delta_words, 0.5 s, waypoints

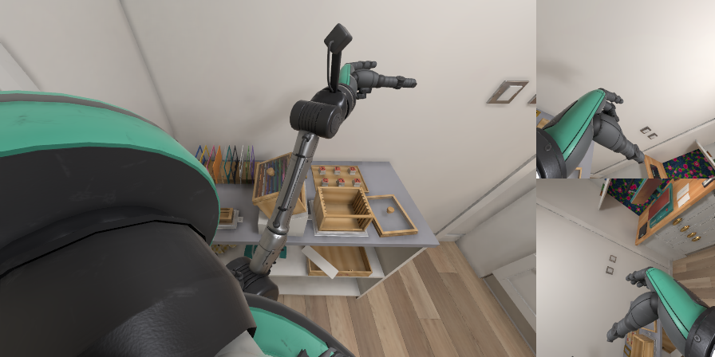R 566 114 -57, -24 -3 97, 92 32 24, 96, tips 15 -12 123, 21 106 124, 4 106 125, -13 107 122, -28 104 102. L 242 142 429, 98 -4 21, 21 -3 -98, 72, tips 15 12 123, 15 -105 124, 6 -44 75, -10 -40 66, -21 -39 60. Base. Head 45 46. Camera 670, 0 72 69, 100 0 0

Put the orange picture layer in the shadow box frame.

L left 1 away 1 close 31t500481502i500526502m500500500r500500500l500500500 B500500500 E500500
